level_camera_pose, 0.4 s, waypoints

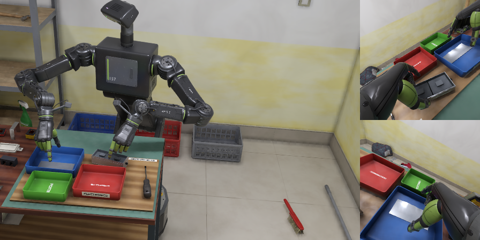R -457 1069 1475, 24 97 -5, -8 -3 -100, 65, tips 15 -7 124, 15 102 125, 6 43 74, -10 40 66, -21 39 59. L -210 1077 1522, -31 94 9, 29 0 96, 47, tips 15 -5 124, 15 -89 125, 6 -44 74, -10 -40 66, -21 -39 60. Base. Camera 1165, 4 51 86, 100 -7 0
R386767619524597495492497400065t500500500i500500500m500500500r500500500l500500500 L448769630469594509529500596047t500500500i500500500m500500500r500500500l500500500 B500500500

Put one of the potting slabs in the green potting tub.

R387767619522598496497496400067t500501499i500497500l501500499 L447769631468594509529501596046i500500499m500501500l501500499
